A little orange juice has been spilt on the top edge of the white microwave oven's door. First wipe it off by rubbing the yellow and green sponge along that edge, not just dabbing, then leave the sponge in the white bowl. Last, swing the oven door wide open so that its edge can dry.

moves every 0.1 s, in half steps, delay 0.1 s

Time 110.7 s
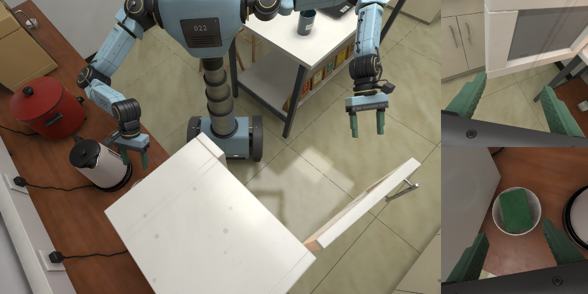C564 R400694327485584448404500529070e358666407 L602685341507557418400500491070e608631457

hold
hold
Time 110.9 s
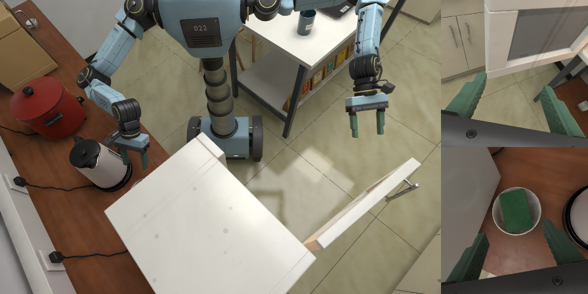C564 R400694327485584448404500529070e358666407 L602685341507557418400500491070e608631457

hold
hold
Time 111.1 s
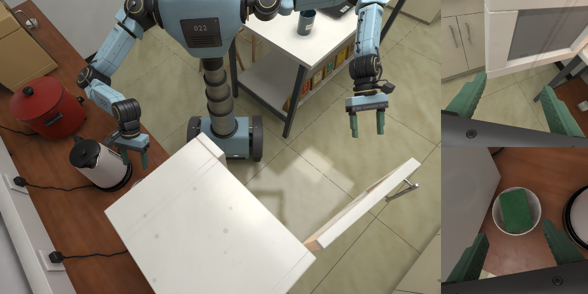C564 R400694327485584448404500529070e358666407 L602685341507557418400500491070e608631457

done
